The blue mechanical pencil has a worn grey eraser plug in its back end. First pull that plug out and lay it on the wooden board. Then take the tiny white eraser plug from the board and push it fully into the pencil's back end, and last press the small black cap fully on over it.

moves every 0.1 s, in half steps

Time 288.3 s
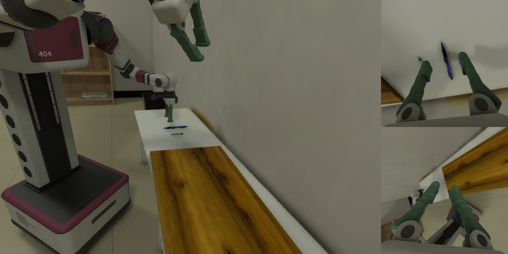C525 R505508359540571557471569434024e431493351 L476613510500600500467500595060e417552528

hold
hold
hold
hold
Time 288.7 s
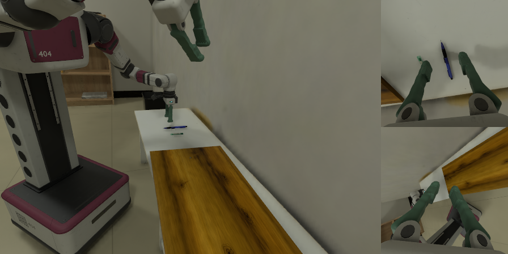C525 R505508359540571557471569434024e431493351 L476613510500600500467500595060e417552528

hold
hold
hold
hold
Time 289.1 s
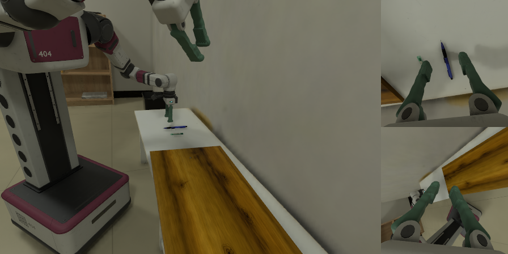C525 R505508359540571557471569434024e431493351 L476613510501600500467500595060e417552528

done
